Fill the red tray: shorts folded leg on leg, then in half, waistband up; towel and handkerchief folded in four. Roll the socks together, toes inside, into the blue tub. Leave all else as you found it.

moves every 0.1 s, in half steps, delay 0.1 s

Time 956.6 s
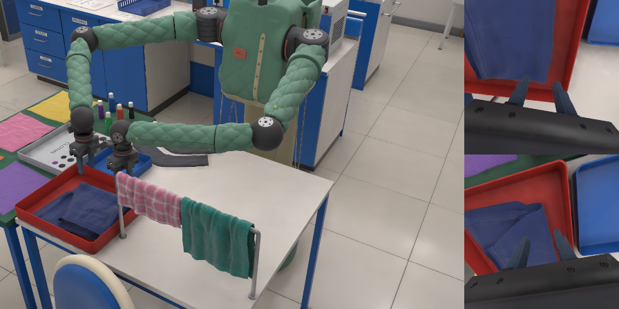C534 R374785639496600493548508587044e354702765 L413785617496600492561509578043e542718611

R503496500 L503496500
hold
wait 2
R510484497498500501500 L509486498498500501503
R519470496497500502503 L519472496498498501505
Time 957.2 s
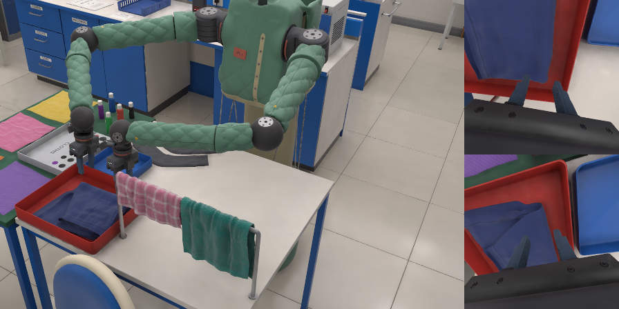C534 R374785639496600493548508587044e354702765 L413785617496600492561509578043e542717611

R530454490497500502500 L532454489497498502500
R539442486495500504506 L541440485495498504500e528472484
R552430479494500505500 L550428480495498504500
R559422476494500505500e507476465 L555424477494498505505
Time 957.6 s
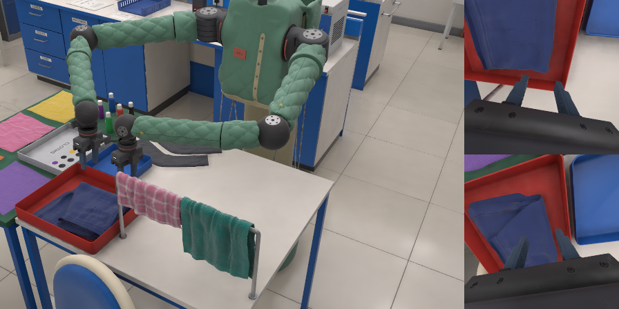C534 R381775636494599489548512587050e354698763 L420775614494599489560513579048e551711606

R561424475494500505500 L560426473494498505500
R563426471492500503505 L565428470494498505500e558468482
R566434468492500503500 L566432468494498505500e558470484
R565440467494500505500 L568438467494498505503e555474487
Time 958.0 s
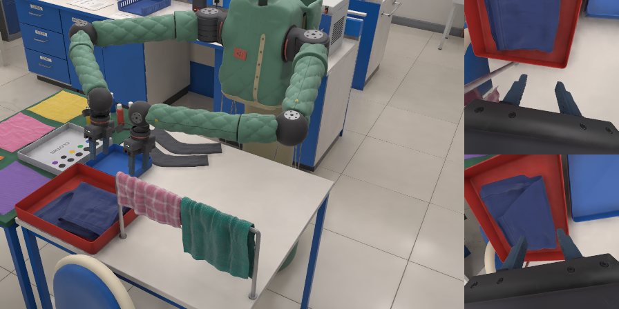C534 R393760630491598484548519586055e356692756 L433760608490598484558519579053e566703602

R567446466494500505500 L569448466495496504500e559482489
R571444462492500503500 L573446461494496505500e564478490
R575448460492500503500 L575450460494496505500
R578448457492500503503 L578448457492496503500
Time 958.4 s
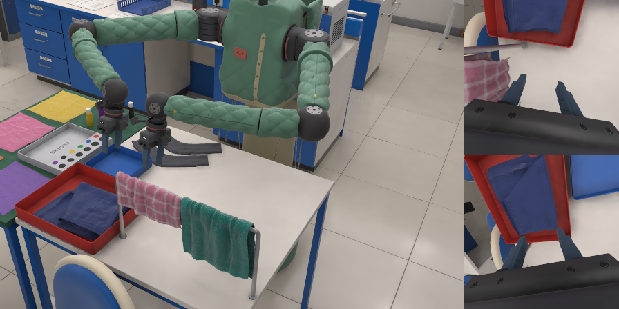C534 R407749622488597479547524585055e359688745 L447749600487597479556525579056e583697599

R578450457492500503500 L579450456492496503500
R577454456494500505500 L580454453494498505500e574486500
R580456453494498505500 L583458451494498505500e574484502
R582456449491498504500 L583458448494496505503e575486504
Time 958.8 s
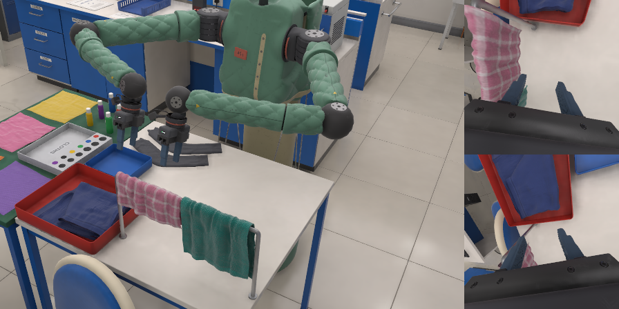C534 R423739612485595474546530584058e365683731 L464739589485595474553530579056e601693599

R580462450491500504500e546488421 L582462449494496505500e575492507
R579468452494500505500e549484421 L580466450495498504500e572498509
R579464449492500503500e553482421 L579464449494496505500e570496513
R577476450492500503500 L579476449494496505500e567500513
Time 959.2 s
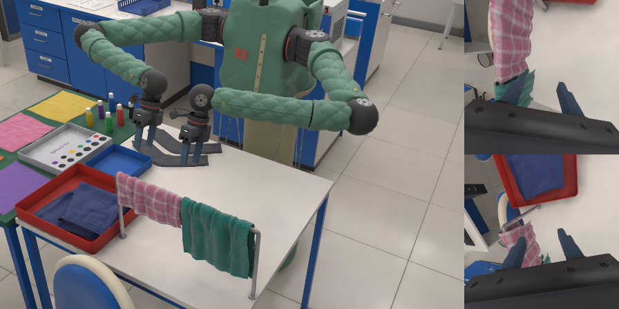C534 R441731600482593469545536582058e375679716 L481731578482593469550536579059e619690601

R573478451492500503500 L575478450494496505500
R573482451492500503500 L570480450492498503500
R571484448494500502500e560500430 L567484450494498502500
R567486443494500502500e566498428 L565486447495498504500
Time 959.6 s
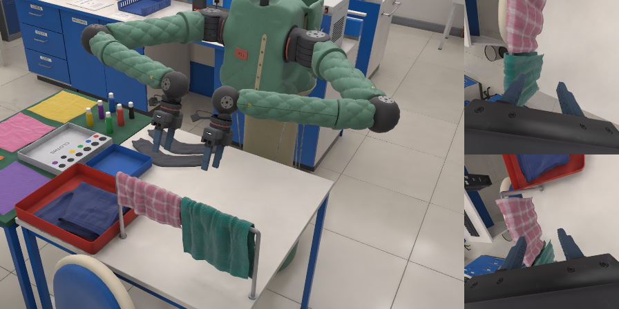C534 R457727589480591464544541580058e386677702 L497728566480591464547541578059e634690605

R564488438494500502500e569498432 L564486438495498504500
R564490435495500504500 L563488434495498504500
R560488430495500504500 L557490433497498502500
R560488426494500502500 L554490428495498504500e522504509
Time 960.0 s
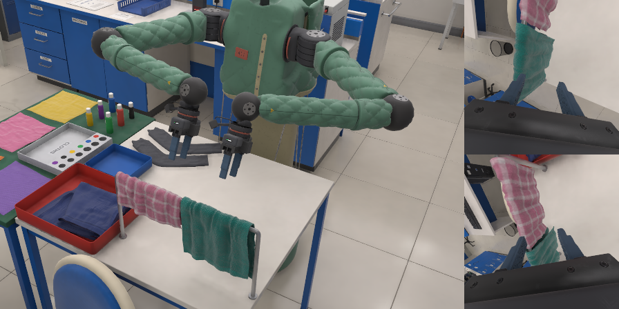C534 R471726574478590462543544579058e401676688 L511726552478589461544545578059e645691609

R556490424494500502500 L552492426494498502500e515502506
R554492425494500502500 L550490426494498502500e508508504
R549492429494500502500 L544492432e503506500
R540494440494498502500 L537494443497500502500
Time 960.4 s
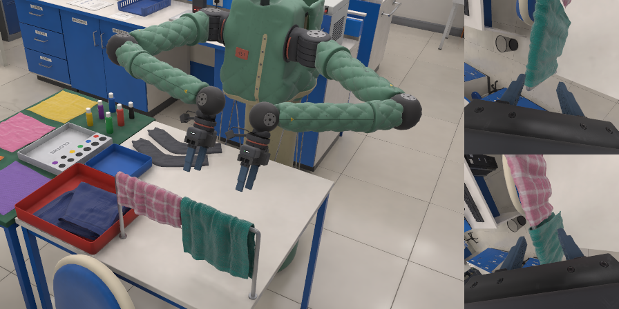C534 R483724557476588459543548577058e417675677 L522725535477588458542548577059e650690611

R529496456 L526494458497500502500
R519492471496500501500 L516492471497498502500
R509494488 L506496488
hold
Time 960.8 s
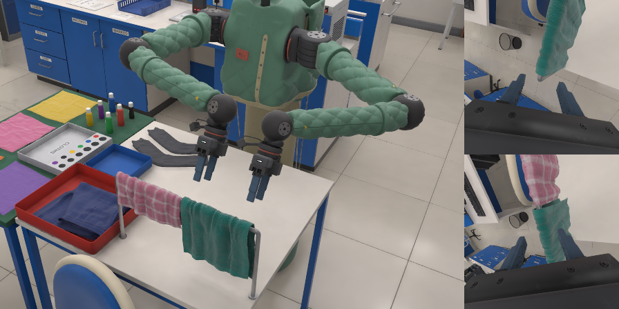C534 R489724547476587456542550576058e424676673 L528725526475587457541550576059e651691612

hold
R498498504
R500498503
hold
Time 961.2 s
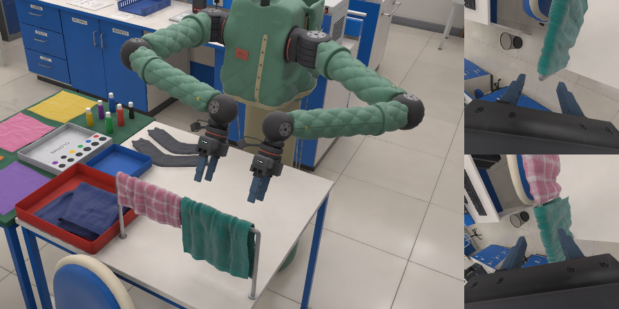C534 R489724547476586456542550576058e425676672 L528724526476587457541550576059e651691612

R498498504 L498496504
L496496505
hold
hold
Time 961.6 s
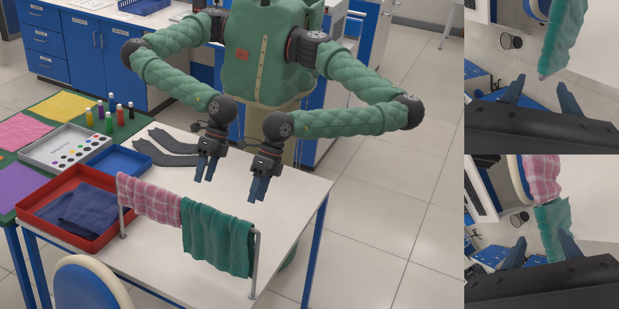C534 R489724547476586456542550576058e424677673 L527725526476587457541550576059e651691612

hold
hold
R498500504 L498500504
R495504504e514508492 L497504502
R490510503 L493508500
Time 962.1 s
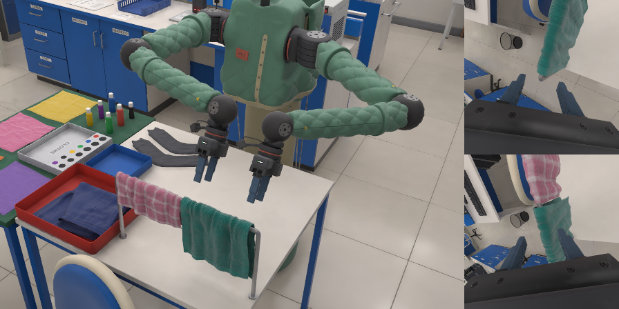C534 R489725547476586456542550576058e424676673 L527725526476587457541550576059e651691612

R487512502500500500497 L492512499499500498497
R486518501 L492516499
R486520498500500500497 L490518497
R487522500 L490520497500502500500
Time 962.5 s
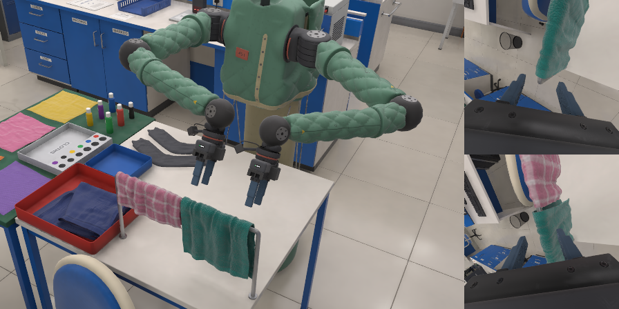C534 R486729547476587456542550576054e423678673 L526729525476587456541550576056e649692611

R489520498 L491520494500502500496
R489518496 L492518493
R491520494 L494520495
R492522493 L494520495
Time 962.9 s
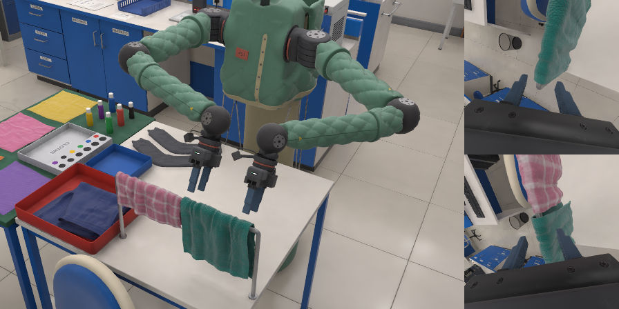C534 R484734545476587456541550576054e423682673 L524734523476587457542550576052e647695610

R492522493500500500497 L492520493
R492520493 L491520492
R494518492 L491520492
R494518492 L492516493
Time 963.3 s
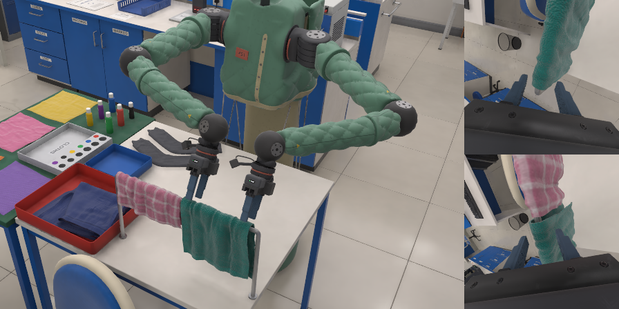C534 R482739543476587456541550576051e424685672 L522739521476587457542550576052e645697609

R492514493 L495512494e476510491
R493510498 L496508495e480508493
R497506500 L496504498e478504491
R498502501 Le482506493
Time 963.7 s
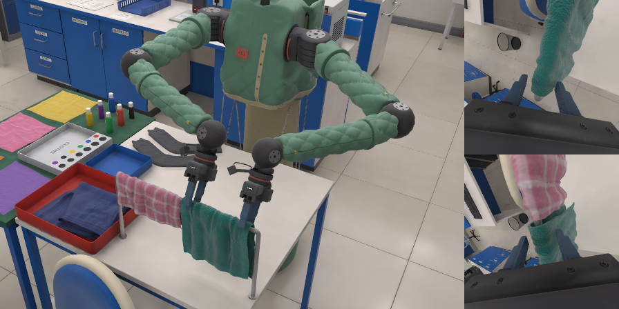C534 R481743541476587456541550576051e424687672 L521743519476587457542550576052e644697609

L500496503
hold
hold
L498498504
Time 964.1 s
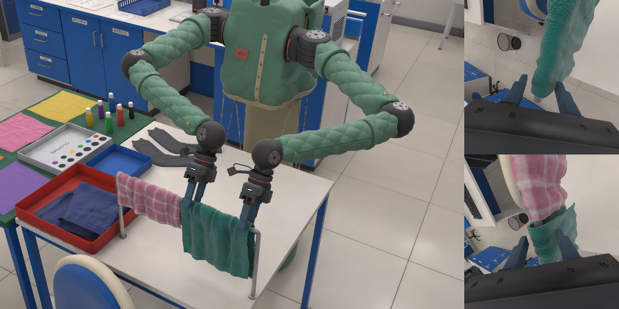C534 R481743541476587456541550576051e424687672 L521743519476587457542550576052e644697609

R500498503
R500500503 L498498501
L498498501
hold
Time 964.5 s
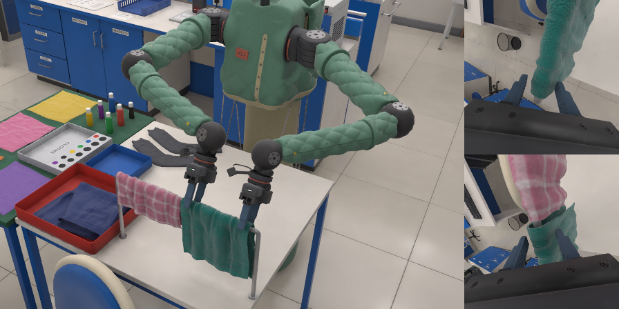C534 R481744541476587456541550576051e425687672 L521744519476587457542550576052e643697609

R500498503 L498498504
hold
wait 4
R499494506 L500494503
hold
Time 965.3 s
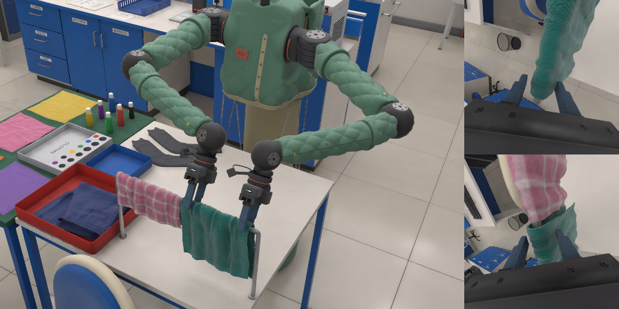C534 R481744541476587456541550576051e425687672 L521744519476587457542550576052e643697608

R498496504
hold
hold
R500496503500500500497 L499496506500500500497
hold
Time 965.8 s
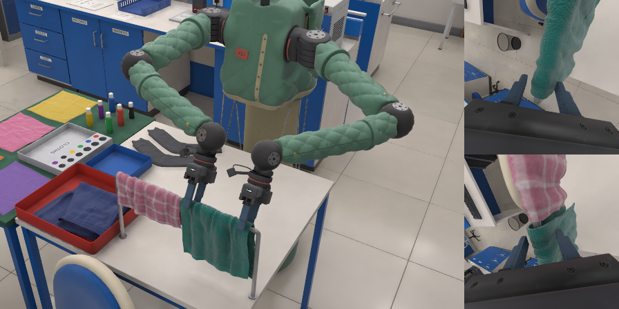C534 R481744541476587456541550576049e425687672 L521744519476587457542550576052e643697609

R499496506500500500497
L500496503499500498497
R498496504499500498497
L500496503498500501497
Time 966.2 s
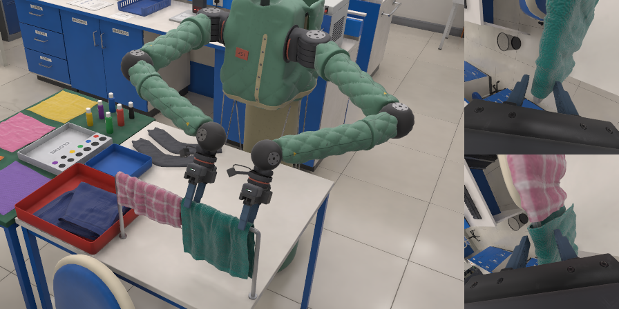C534 R481744541476587456542550576043e424687672 L521744519476587456542550576046e643697608

R500496503
Re523504488 L500496503500500500500
hold
R498496504500500500497 L498494504500500500497
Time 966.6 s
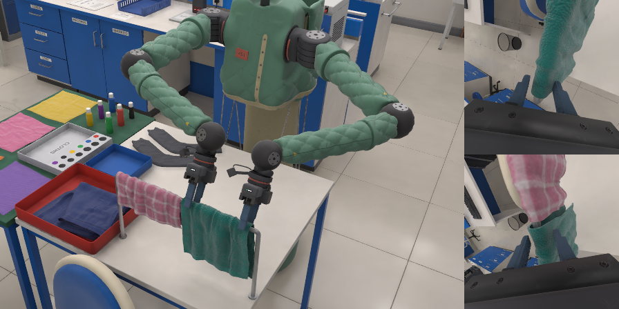C534 R481744541476587456542550576040e424686672 L521744519476587456542550576040e644698609

L498494504
R500496503500500500497 L498496504500500500497
R500496503
R501496504500500500497 L500496503500500500497
